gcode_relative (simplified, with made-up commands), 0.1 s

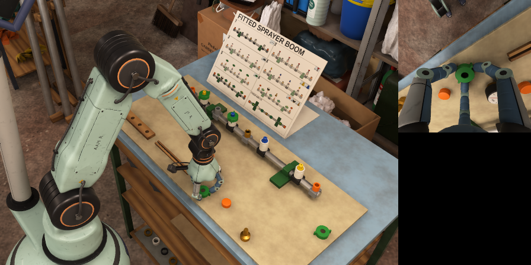R 343 -67 27, 0 0 -100, 89 45 0, 38, tips 0 -26 147, 24 14 146, -24 14 146. Base. Camera -195 -682 1104, 46 54 -71, 76 -65 0

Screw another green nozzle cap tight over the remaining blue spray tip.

G91 G1 X0.0 Y0.0 Z0.0 A0.0 B0.0 C0.0 S20.3
M100 (thumb) 0.0 1.5 0.0
M100 (index) -1.1 -0.6 0.0
M100 (middle) 1.1 -1.0 0.0
